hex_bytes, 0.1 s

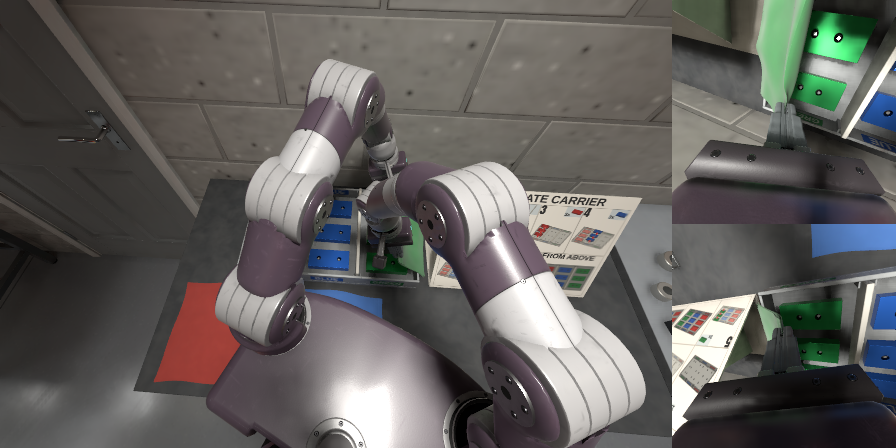R 157 688 324, 35 94 -3, -93 35 7, 2. L 171 689 522, 35 94 -2, -93 35 7, 3. Base. Camera 819, 0 86 51, 100 0 0

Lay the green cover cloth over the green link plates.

8048518258168017FFFFF80885A829827800805F12800800800
